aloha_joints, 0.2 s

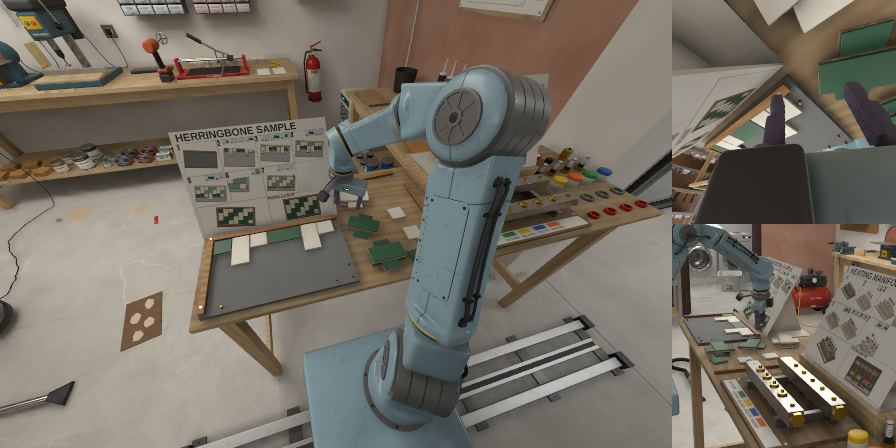R joints 30 23 41 108 -31 60 33, 520 28 78, 6 7 -100, -53 -84 -9, 59. Torso joints 406. Base. Head -15 47. Camera 17 165 533, 66 -17 -73, -25 -97 0
[0.515, 0.396, 0.710, 1.883, -0.533, 1.048, 0.576, 0.82, 0.406, 0.000, 0.000, 0.000, -0.254, 0.824]

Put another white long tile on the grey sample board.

[0.559, 0.433, 0.757, 1.848, -0.588, 1.114, 0.287, 0.82, 0.406, 0.000, 0.000, 0.000, -0.254, 0.824]
